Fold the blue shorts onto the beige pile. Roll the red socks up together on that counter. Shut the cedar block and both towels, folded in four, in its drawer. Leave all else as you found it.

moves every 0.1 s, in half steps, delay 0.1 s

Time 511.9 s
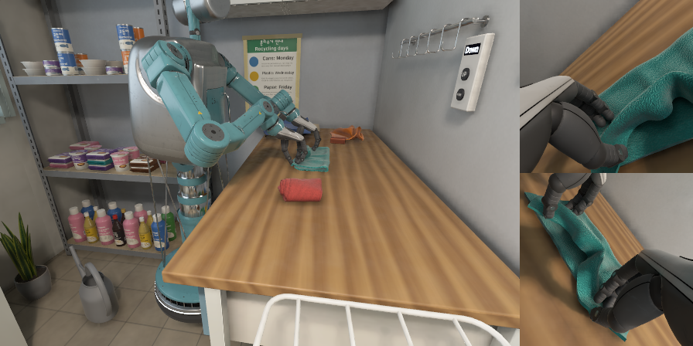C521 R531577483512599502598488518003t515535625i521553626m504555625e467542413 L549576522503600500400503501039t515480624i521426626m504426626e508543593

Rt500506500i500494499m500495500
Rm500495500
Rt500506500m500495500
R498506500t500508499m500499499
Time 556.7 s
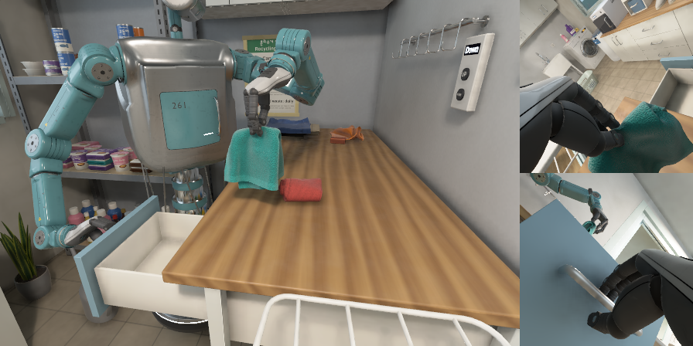C521 R402608403586543474541410488026t515526624i521567625m505568626e335552453 L499531401492599489558514580002t517465625i522447626m503449626e540514486

Rt500499500
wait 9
R496496504 L500502504500496500500
R489494505 L497504508502492498500
R485496506 L494506513504488498500
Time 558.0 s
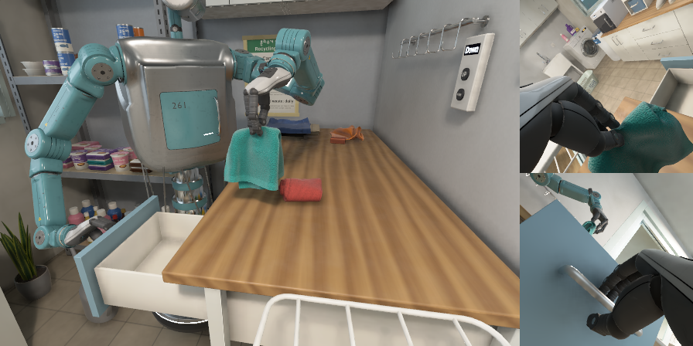C521 R401607404586543474541410488027t515525624i521568626m505568626e334551453 L498531401492599489557513581002t517465625i522447626m503449626e540515486

R483498508 L490506517504486498500
R481496506 L490510521504484498500
R481494504 L487510525504484498500t503460480
R485494504 L485510526504484498500
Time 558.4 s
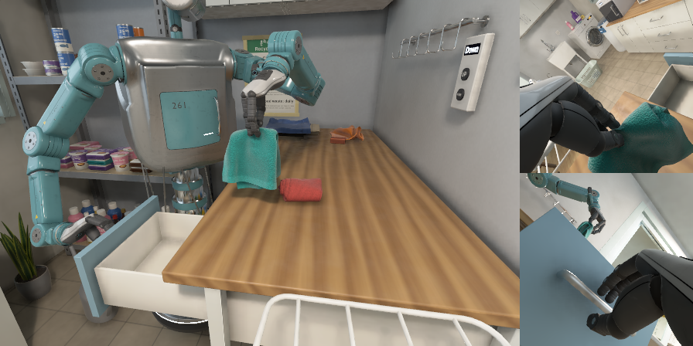C521 R398606405586543474541410487027t515525624i521568626m505568626e332550454 L496533405495599491548510587002t517466625i522447626m503449626e542516489

R487492505 L485510528504484496500
R488490503 L483510528504484496500
R490490503 L481512530504484498500
R494490501 L480512532506482499500
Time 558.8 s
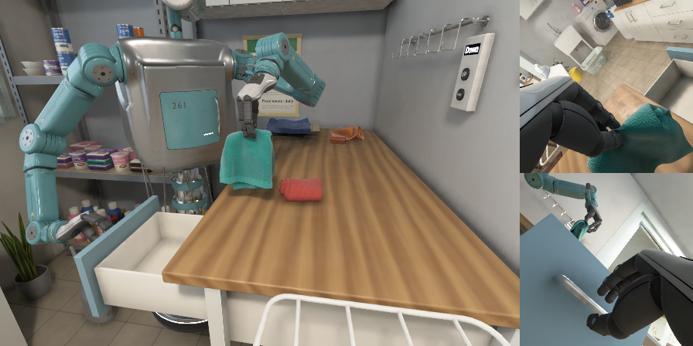C521 R395604406586543474541410488027t515525624i521568626m505568626e330548454 L493535411497600494537507593002t516466625i522448626m503449626e542517491

R496488502 L482512534506482499500
R496484498502500504500 L480512534506478499500
R498480496503498510500 L478514536508474499500
R499470492505498513500 L475514539512472499500
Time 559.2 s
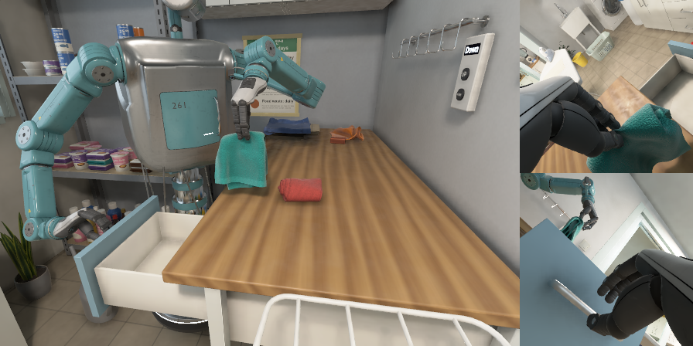C521 R394602406585545474543411487027t515525624i521568626m505568626e326544455 L489538419499600498522502597002t516466625i522448626m503449626e542518491

R497462488504498515500 L473514543512470499500
R498452482504498515500 L471514545512470499500
R498446480504498515500 L471516547512470499500
R497442477504498515500 L468518551512470499500e484498478
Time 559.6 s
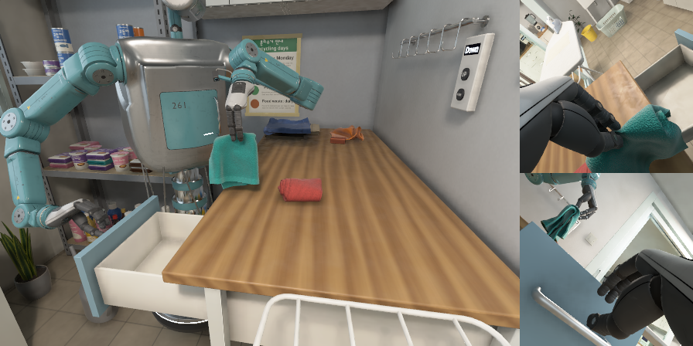C521 R393593403580555477553417485027t515525624i521568626m505568626e318532452 L483541428499600506501494600002t515466625i522448626m503449626e539520487

R497440475504498515500 L468516551512470499500e489480475
R498450480503498510500 L473512543510476499500e493472477
R500464486501498506500 L480510532506482499500e496474481
R501480492 L488506517504490500500e497484490
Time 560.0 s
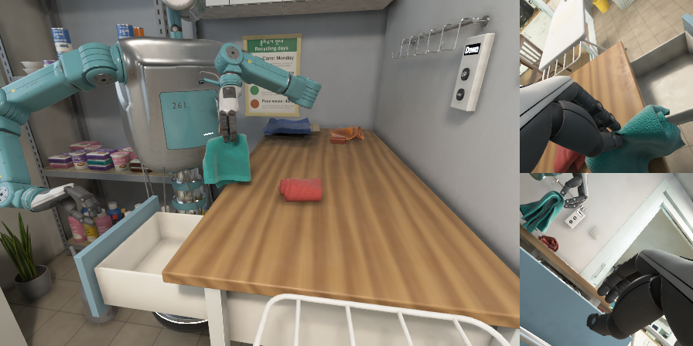C521 R393582398575564481562423484027t515525624i521568626m505568626e313520448 L476544439497599513480487597002t514466625i522449626m503449626e537516483

R500492496500500502500 Le498492496
L500500500
hold
hold
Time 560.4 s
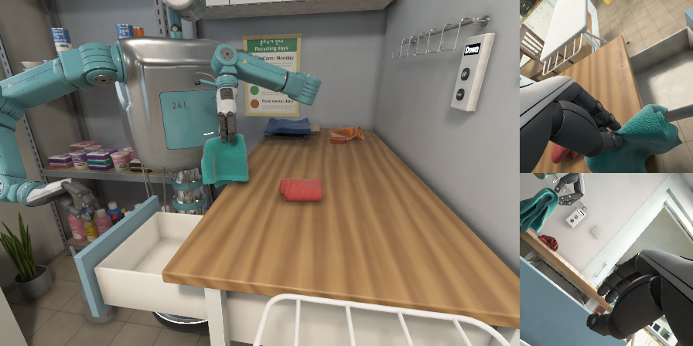C521 R393581398574564481562424484027t515525624i521568626m505568626e313518448 L476545440497599514478486597002t514466625i522449626m503449626e537515483

hold
hold
hold
hold
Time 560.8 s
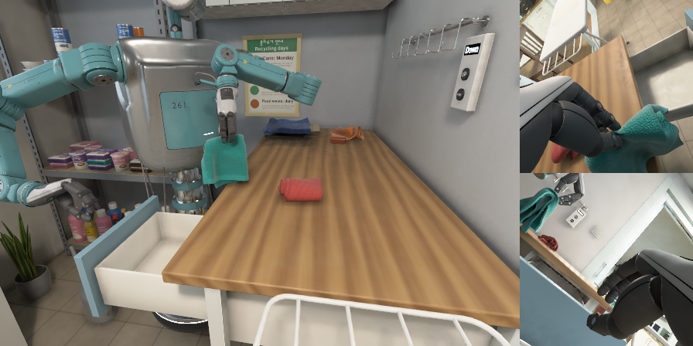C521 R393581398574564481562423484027t515525624i521568626m505568626e313519448 L476545440497599514479486597002t514466625i522449626m503449626e537515483

R504500496500502498500
R512498487500504498500
R519496478500506500500
R525494471500506500500e506508487
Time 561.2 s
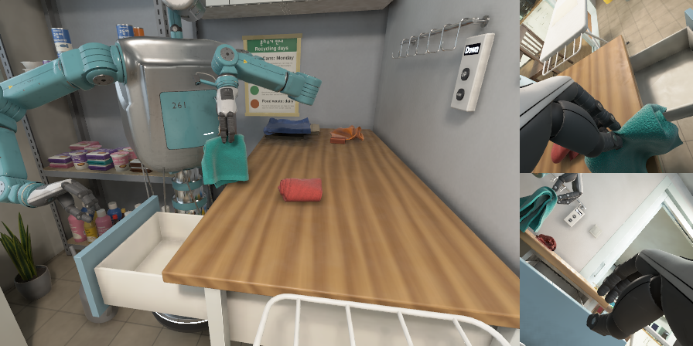C521 R394580396574564479561423483027t515525624i521568626m505568626e313520447 L476545440497599514479486597002t514466625i522449626m503449626e537515483

R532492465498508498500e508510479
R539488458498510498500e513518477
R546486451500510498500e515520476
R550482447502512498500e517520470
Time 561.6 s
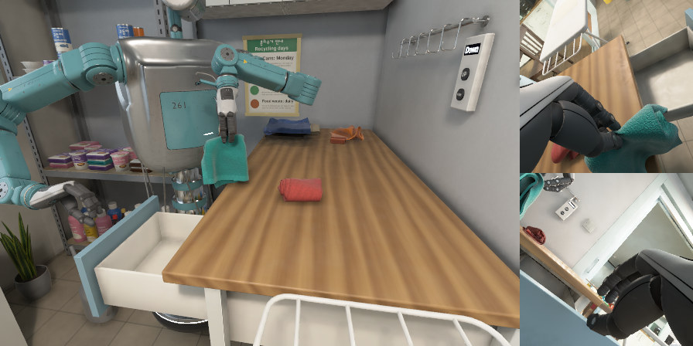C521 R402578388573563474559422479027t515525624i521568626m505568626e316524442 L476545440497599514479486597002t514466625i522449626m503449626e537515483

R555478444502512500500e518516466
R557476444502512500500e520516464
R561472444504512500500e523514460
R562468447506510503500e525512459
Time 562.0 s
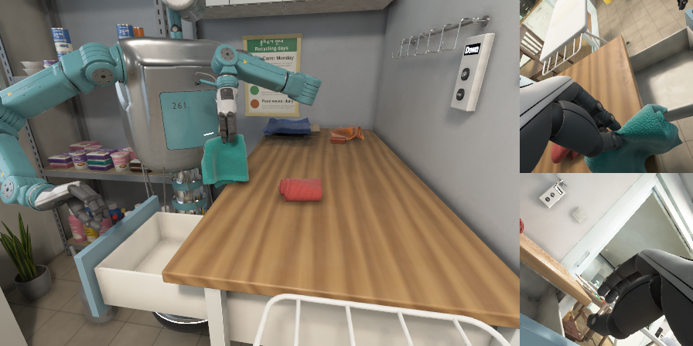C521 R414574375571563469557422473027t515525624i521568626m505568626e320527434 L476545440497599514479486597002t514466625i522449626m503449626e537515483

R562464451508508505500e525506457
R561462455507506507500e525502455
R559460462509504509500e527498453
R556458468509502511500e525492455
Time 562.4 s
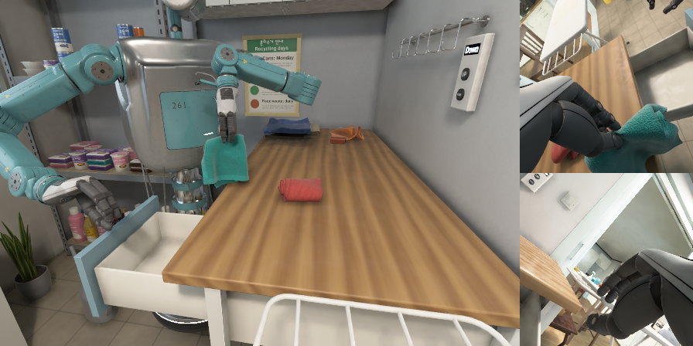C521 R429565364566569470559427465027t515525624i521568626m505568626e326528424 L476545440497599514479486597002t514466625i522449626m503449626e537515483

R551458476509502513500
R548456483508500515500
R544458489510496515500e523478456
R535458496508494517500e520476462
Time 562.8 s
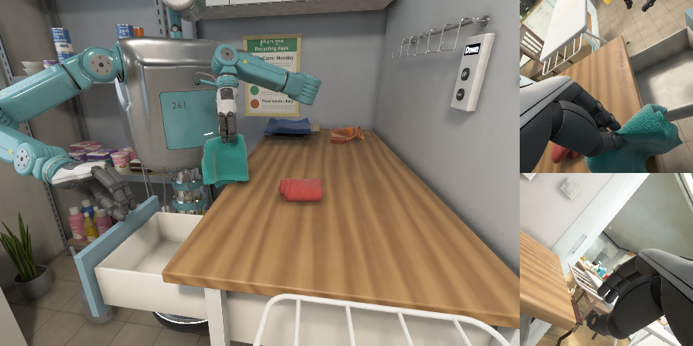C521 R439556361558577475566437460027t515525624i521568626m505568626e332524415 L476545440497599514479486597002t514466625i522449626m503449626e537515483

R528460503508494519500e518474466
R521462506508494519500e516470470
R515466510508494519500e513470473
R509468513506494521500e511468475
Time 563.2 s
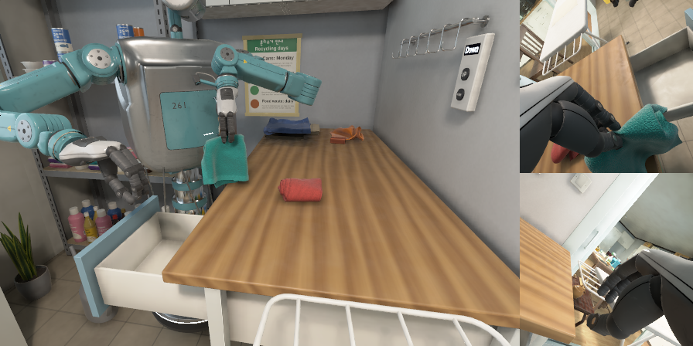C521 R443550362549585481575448460027t515525624i521568626m505568626e335518408 L476545440497599514479486597002t514466625i522449626m503449626e537515483

R504470517506492521500e508470479
R500472516504492519500e508472483
R496476518504494517500e503474488
R494480515504494515500e503478490
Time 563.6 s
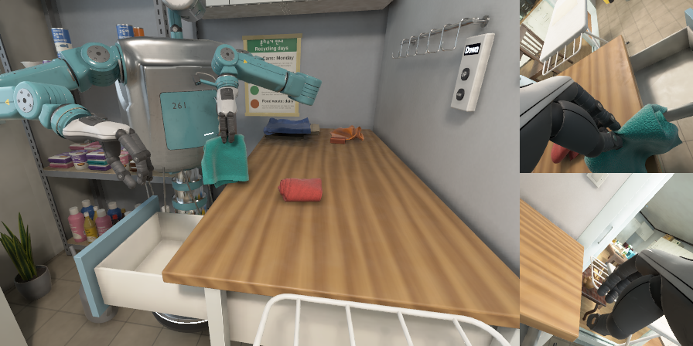C521 R443544365537592486584461463027t515525624i521568626m505568626e337512404 L476545440497599514479486597002t514466625i522449626m503449626e537515483

R492482513504494515500e505480491
R493486511503496512500e505484492
R493488511501496508500e502488496
R495492508501498506500e502490496
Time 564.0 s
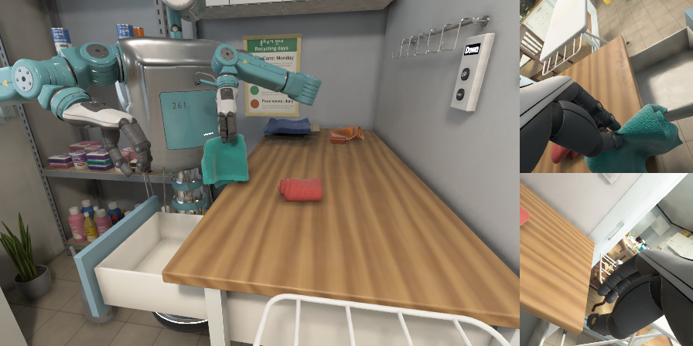C521 R441541368528595489589470465027t515525624i521568626m505568626e338509403 L476545440497599514479486597002t514466625i522449626m503449626e537515483

R498496504502498504500
hold
hold
hold
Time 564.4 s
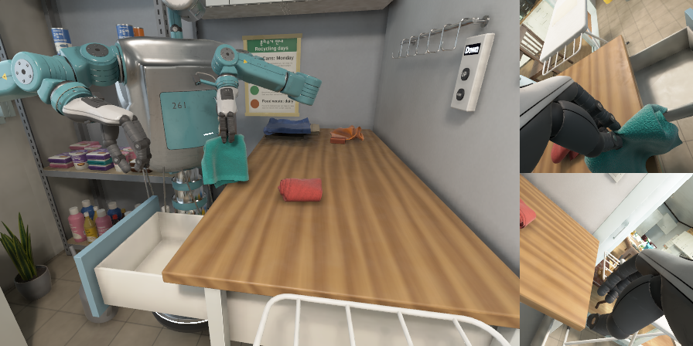C521 R441540369526596490590473466027t515525624i521568626m505568626e338508403 L476545440497599514479486597002t514466625i522449626m503449626e537515483

B501500493
B502499480
B503497465
B505496451
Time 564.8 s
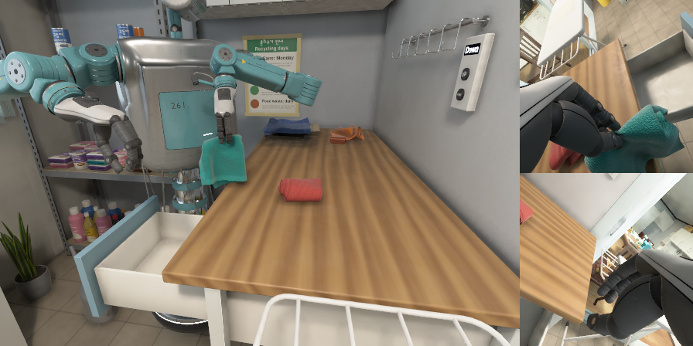C521 R433540367525596489588473461027t515525624i521568626m505568626e332508407 L472545436498599514484486598002t514466625i522449626m503449626e536515475

R498500500 B506496440
B506496435
B506495434
B506495436
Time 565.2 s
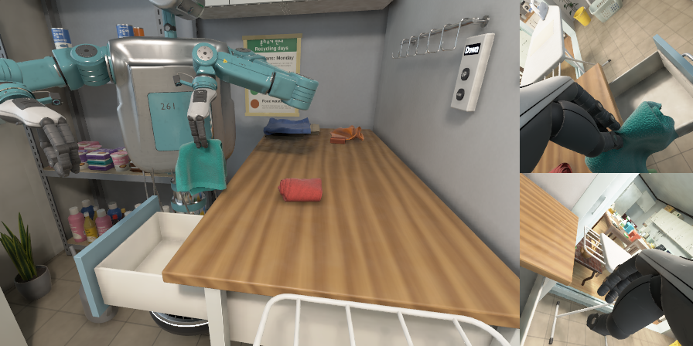C521 R404540365523596484578472444027t515525624i521568626m505568626e313508423 L456545424500599514504486599002t515466625i522449626m503449626e526515450

B505496443
B504497455
B503498469
B502499484
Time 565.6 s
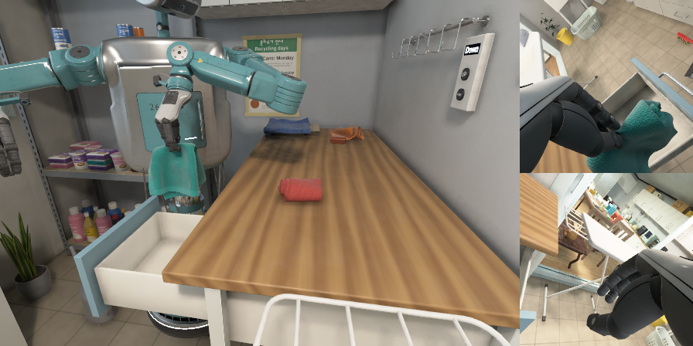C521 R382540367520596481569472433027t515525624i521568626m505568626e301508438 L442545418503599514519486597002t515466625i522449626m503449626e516515433

hold
hold
hold
hold
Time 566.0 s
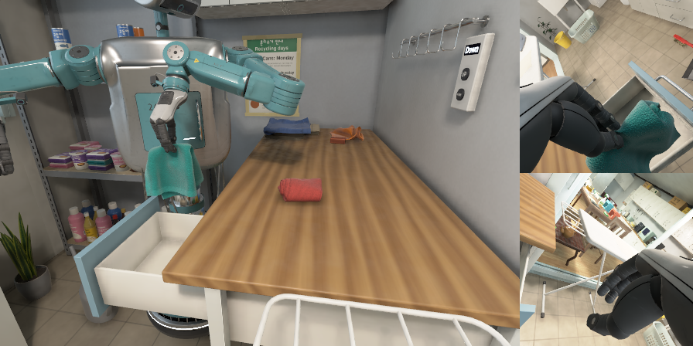C521 R382540367520596481569472433027t515525624i521568626m505568626e301508438 L442545418503599514519486597002t515466625i522449626m503449626e516515432

hold
hold
hold
hold
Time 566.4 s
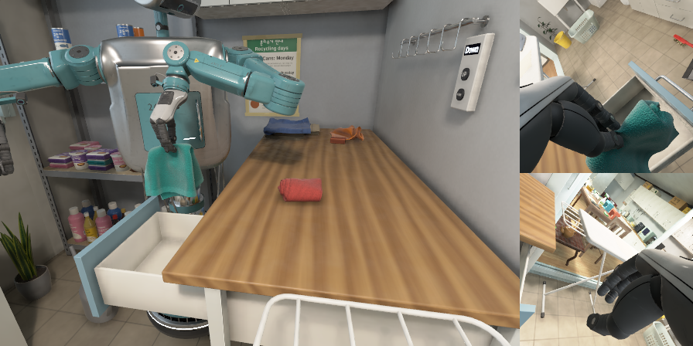C521 R382540367520596481569472433027t515525624i521568626m505568626e301508438 L442545418502599514519486597002t515466625i522449626m503449626e516515432

hold
hold
hold
hold
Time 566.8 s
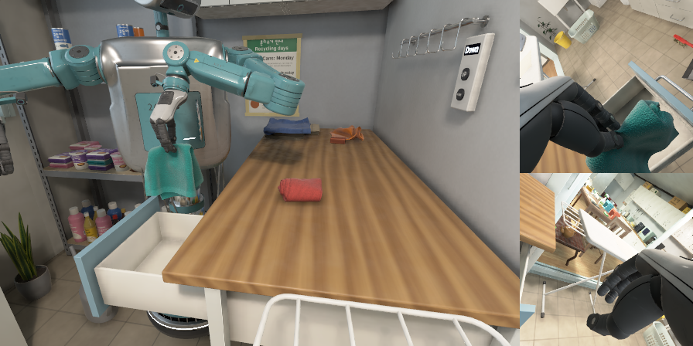C521 R382540367520596481569472433027t515525624i521568626m505568626e301508438 L442545418503599514519486597002t515466625i522449626m503449626e516515432

hold
hold
hold
hold
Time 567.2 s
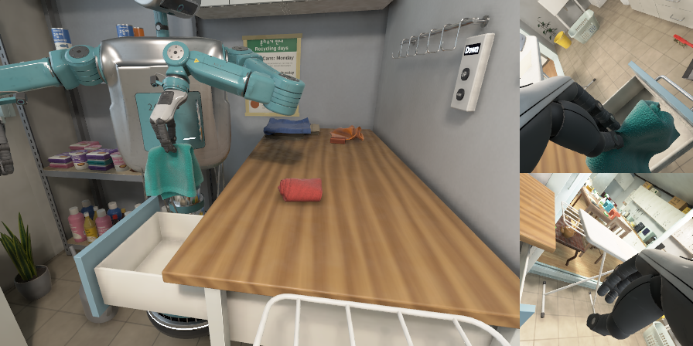C521 R382540367520596481569472433027t515525624i521568626m505568626e301508438 L442545418503599514519486597002t515466625i522449626m503449626e516515432

hold
L498504484498500500500e504486498
L494508465494500501500e506476497
L490510445492500503500e504482496
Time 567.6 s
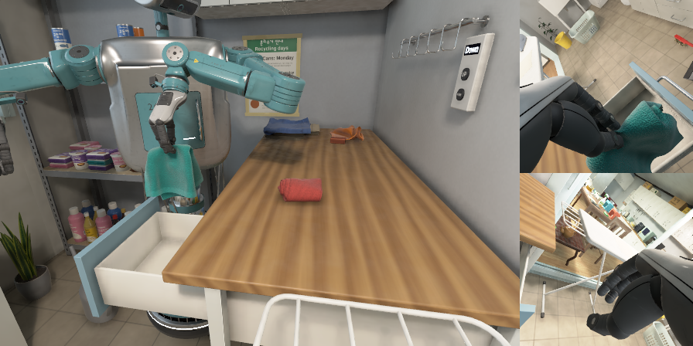C521 R382540367520596481569472433027t515525624i521568626m505568626e301508438 L441546414502599512519488597002t515466625i522449626m503449626e516512432

L488514432490500503500
L486516426488500503500
L486518426486500502500
L486516426486500502500
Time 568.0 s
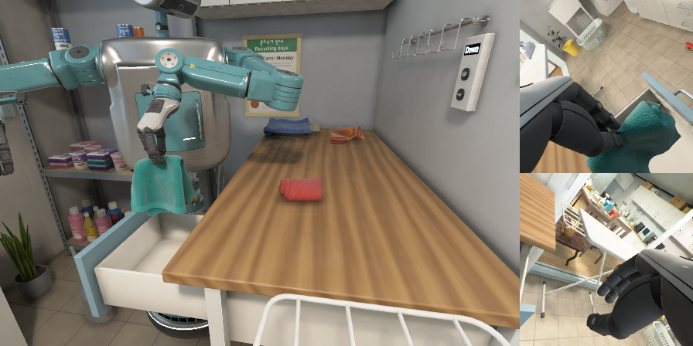C521 R382540367520596481569472433027t515525624i521568626m505568626e301508438 L438549396501600503518497598002t515466625i522448626m503449626e515513431

L488518428488500503500
L488518430488500503500
L486518430486500502500
L486518432485500504500
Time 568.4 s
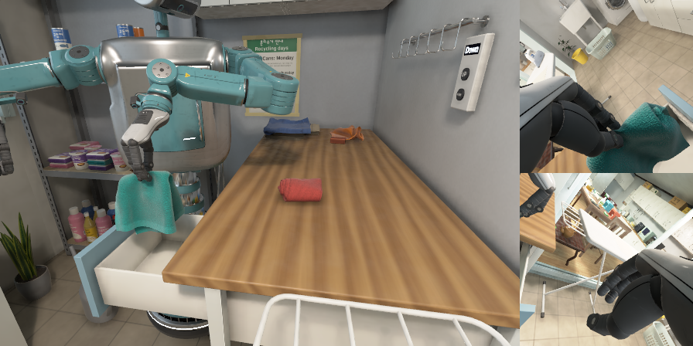C521 R382540367520596481569472433027t515525624i521568626m505568626e301508438 L436553383500600495518505598002t515466625i522448626m503449627e511515430

L486520432485500504500
L486518428486500502500m502515491
L484518424488502503500
L483518422488500503500
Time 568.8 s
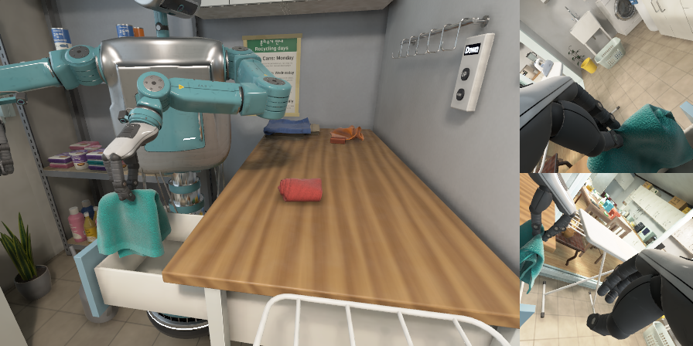C521 R382540367520596481569472433027t515525624i521568626m505568626e301508438 L433557367498599486519514597002t516465625i522448626m504449627e505517429

L484520424485500504500
L485520434485500504500
L488522446486500502500
L490524465488500503500
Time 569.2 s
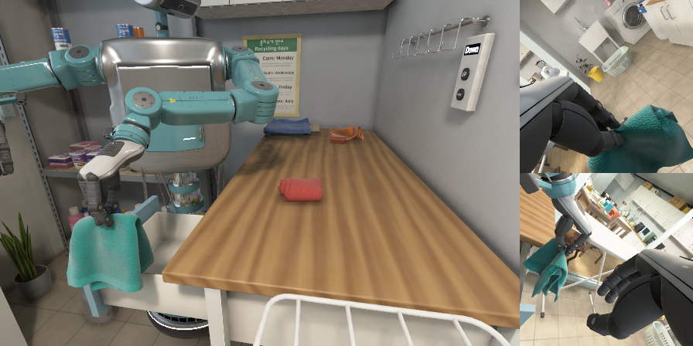C521 R382540367520596481569472433027t515525624i521568626m505568626e301508438 L430561352496597477518523596002t516465625i522447626m504448627e498519428

L494526479490500503500
L497528490
L500532496496500502500e497512506
L500536498494500501500
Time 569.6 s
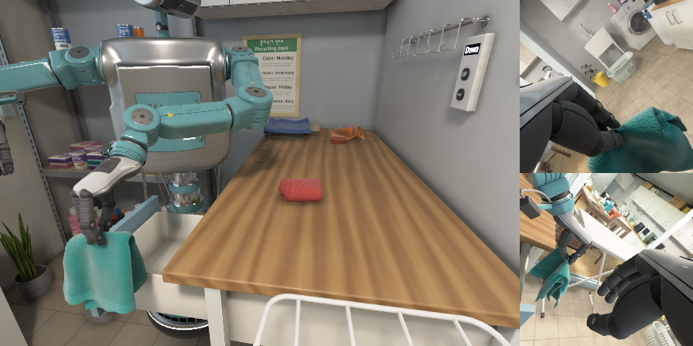C521 R382540367520596481569472433027t515525624i521568626m505568626e301508438 L430567349495596472518528594002t516465625i522447626m504448627e496523429

L500536498
L498532500
L500524500498500500500
L500514500
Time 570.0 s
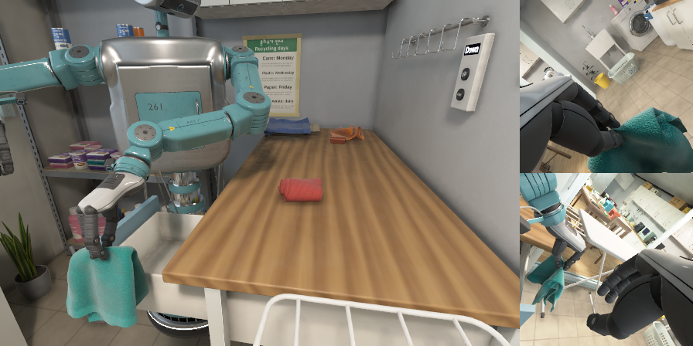C521 R382540367520596481569472433027t515525624i521568626m505568626e301508438 L429574349495595470518530594002t516465625i522447626m504448627e494526430

L500504500
hold
hold
hold
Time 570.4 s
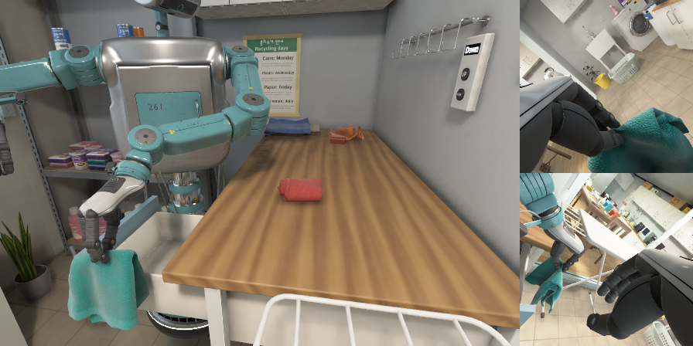C521 R382540367520596481569472433027t515525624i521568626m505568626e301508438 L429575349495595470518531594002t516465625i522447626m504448627e494527431

hold
hold
hold
hold
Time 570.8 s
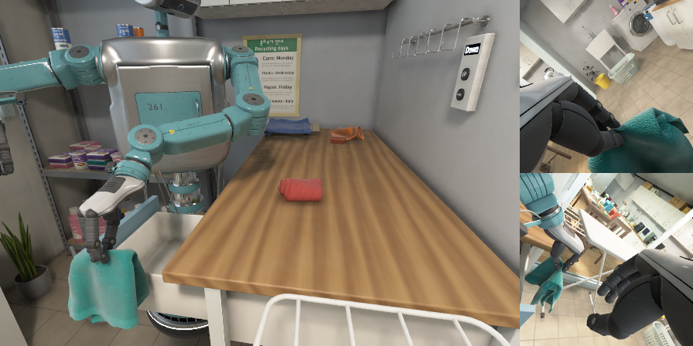C521 R382540367520596481569472433027t515525624i521568626m505568626e301508438 L429574349495595470518531594002t516465625i522447626m504448627e494527431

hold
hold
hold
hold
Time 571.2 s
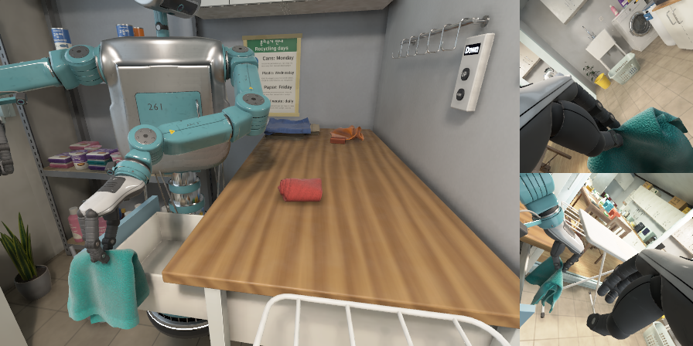C521 R382540367520596481569472433027t515525624i521568626m505568626e301508438 L429574349495595470518531594002t516465625i522447626m504448627e494527431

hold
hold
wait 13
L500500502
L501502508
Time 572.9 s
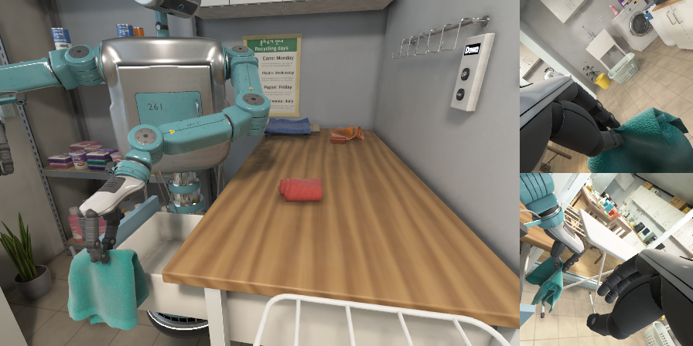C521 R382540367520596481569472433027t515525624i521568626m505568626e301508438 L429574349495595470518531594002t516465625i522447626m504448627e494527431

L504506515
L505510525
L506512533500500502500
L508516537
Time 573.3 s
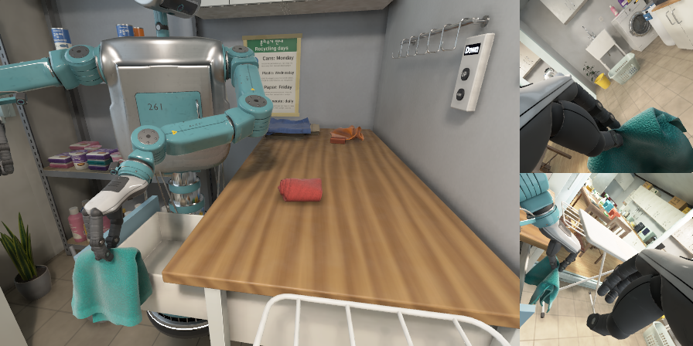C521 R382540367520596481569472433027t515525624i521568626m505568626e301508438 L430576353495595470518531594002t516465625i522447626m504448627e498529432

L508516535e525512513
L508518535e521512512
L508518535e521514514
L506522535e517516514
